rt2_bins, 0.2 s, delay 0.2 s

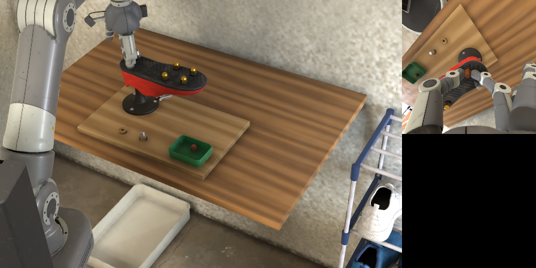R 676 -49 189, 0 0 -100, 89 46 0, 10, tips 0 -20 175, 30 118 163, 0 13 176, -30 118 163. Camera -823 -575 1211, 75 17 -64, 19 -98 -3

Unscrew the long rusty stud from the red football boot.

0 127 129 128 128 128 209 255 128 128 128 128 124 130 128 129 129 128 124 130
